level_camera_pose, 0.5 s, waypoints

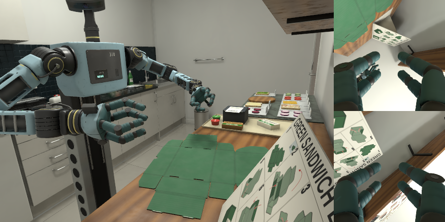R -74 141 469, 100 1 -5, 5 -50 86, 28, tips 19 -21 131, 19 23 132, -19 23 132, -19 -23 132. L 149 197 857, 4 16 -99, 75 -65 -8, 28, tips 19 21 131, 19 -23 131, -19 -23 131, -19 23 131. Base. Camera 1247, -2 25 97, 100 6 0
R482535367600501495505450586028t500500500i500500500m500500500r500500500 L537549464504516401575435492028t500500500i500500500m500500500r500500500 B500500500

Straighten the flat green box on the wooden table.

R504543367593509463537453580024t500501500i500497500m500497500r500503500 L550553460549533419587488548021t500498500i500503500m500503500r500497500
